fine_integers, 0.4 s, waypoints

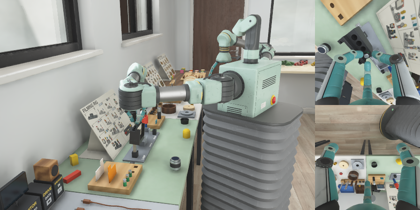R 367 -369 318, 0 0 -100, 0 100 0, 142, tips 0 -82 147, 71 41 147, -71 41 147. L 441 326 199, 5 3 -100, 89 45 6, 25, tips 0 21 147, 18 -10 147, -18 -10 146. Base. Camera -498 1171 670, 65 -70 -30, -73 -68 -2
36662,-36940,31799,-6,31371,41,14210,0,-8184,14667,7073,4076,14674,-7076,4074,14673,44069,32624,19897,16313,26572,849,2511,0,2073,14692,1758,-1039,14654,-1791,-1000,14637,0,0,0

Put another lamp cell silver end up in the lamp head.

36676,-36957,31790,-3,31439,-28,14210,0,-8180,14669,7073,4070,14675,-7073,4070,14675,42295,34732,22555,14935,27381,630,2450,0,2070,14698,1764,-1056,14653,-1792,-987,14637,-5,30,-5
